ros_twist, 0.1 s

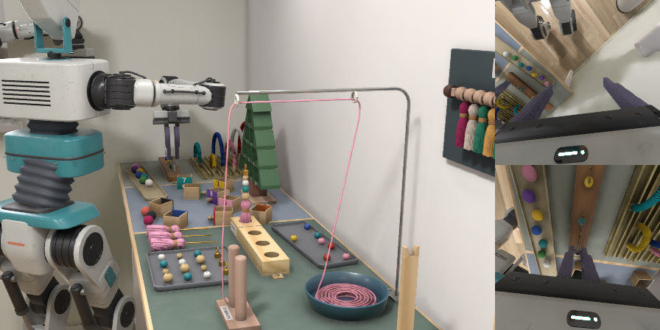R 442 -196 77, -17 -11 -98, 57 -82 0, 17. L 420 180 289, 0 0 -100, 0 100 0, 128. Base. Camera -1427 -1182 548, 91 34 -23, 35 -94 0

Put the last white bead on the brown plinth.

right_twist: {linear: {x: 0.002, y: 0.001, z: -0.044}, angular: {x: 0.00, y: 0.00, z: 0.00}}
right_gripper: {position: 0.011}
left_twist: {linear: {x: 0.000, y: 0.000, z: 0.000}, angular: {x: 0.00, y: 0.00, z: 0.00}}
left_gripper: {position: 0.128}
cmd_vel: {linear: {x: 0.000, y: 0.000}, angular: {z: 0.00}}
